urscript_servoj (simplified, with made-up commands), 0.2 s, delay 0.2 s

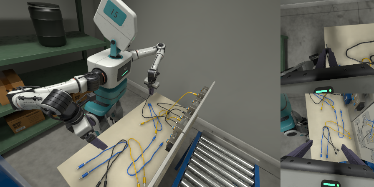R joints 84 115 -57 108 123 -102 -55, 259 -478 251, 22 35 -91, 85 -53 0, 128. L joints 113 39 -121 133 89 -85 168, 332 227 61, 7 31 -95, 98 -20 0, 13. Torso joints 370. Base. Camera 502 -760 764, -22 78 -59, 92 36 14
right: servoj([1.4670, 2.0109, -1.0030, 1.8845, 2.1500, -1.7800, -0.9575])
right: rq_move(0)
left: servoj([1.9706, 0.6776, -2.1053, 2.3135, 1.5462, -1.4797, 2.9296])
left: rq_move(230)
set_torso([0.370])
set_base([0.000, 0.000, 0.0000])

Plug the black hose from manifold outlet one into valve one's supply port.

left: servoj([1.9830, 0.6788, -2.0942, 2.3127, 1.5681, -1.4916, 2.9223])
left: rq_move(255)
set_base([0.000, 0.000, -0.0004])
